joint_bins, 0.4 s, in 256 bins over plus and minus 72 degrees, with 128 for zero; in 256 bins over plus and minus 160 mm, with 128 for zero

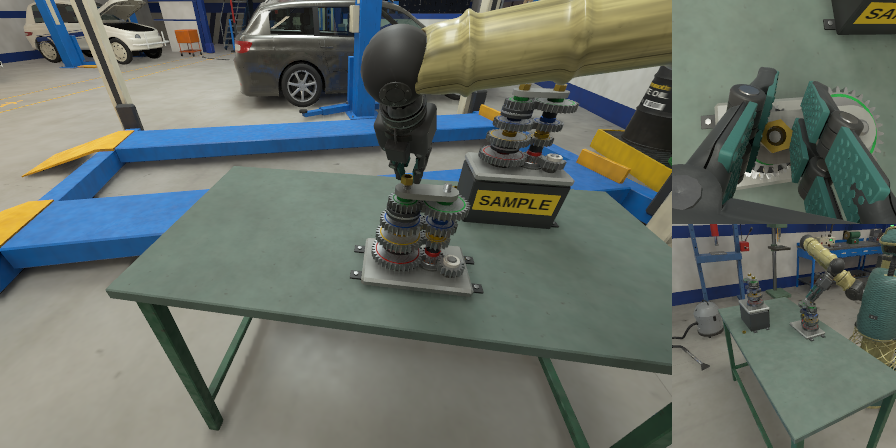R joints 153 45 51 126 -86 -88 -74, 621 -259 246, 47 -40 -79, -65 -76 0, 21. Torso joints 397. Base. Head -11 35. Camera 136 -18 482, 80 -16 -58, -20 -98 0

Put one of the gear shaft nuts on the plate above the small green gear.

128 128 128 128 128 128 128 24 128 128 128 128 128 128
